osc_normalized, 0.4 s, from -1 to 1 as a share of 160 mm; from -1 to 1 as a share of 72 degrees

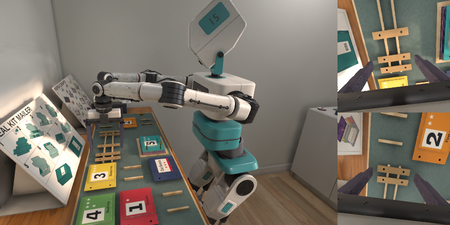R 597 -140 59, 0 0 -100, -100 -3 0, 117. L 591 88 60, 0 0 -100, -100 -3 0, 117. Base. Camera 503 885 505, -21 -91 -35, -98 21 3

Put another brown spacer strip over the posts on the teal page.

[0.000, -0.006, -0.079, 0.000, 0.000, 0.000, -0.83, -0.007, -0.001, -0.079, 0.000, 0.000, 0.000, -0.83, 0.000, 0.000, 0.000]
